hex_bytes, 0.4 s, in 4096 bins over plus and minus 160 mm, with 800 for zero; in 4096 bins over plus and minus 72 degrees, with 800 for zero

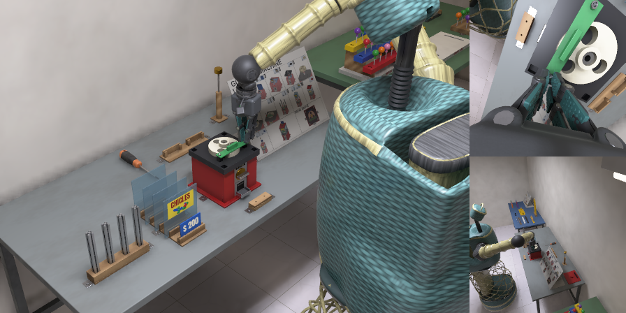R 35 1007 1647, 1 100 2, -85 0 52, 8. Base. Camera 1191, 0 55 83, 100 0 0

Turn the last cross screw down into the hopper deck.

83577E7FF8227FCD29FFF800800800
